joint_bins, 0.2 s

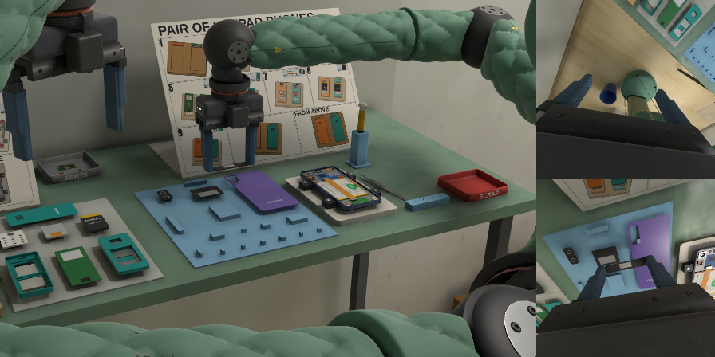R joints 102 42 -94 106 -81 91 -94, 752 -146 65, 0 0 -100, -38 -92 0, 71. L joints 120 65 -82 120 -60 112 -118, 549 328 302, 0 0 -100, 0 -100 0, 110. Torso joints 489. Camera -111 798 604, 58 -71 -41, -77 -64 3

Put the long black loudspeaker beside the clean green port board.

132 142 126 150 130 127 136 157 128 128 128 128 128 128 128 255 128
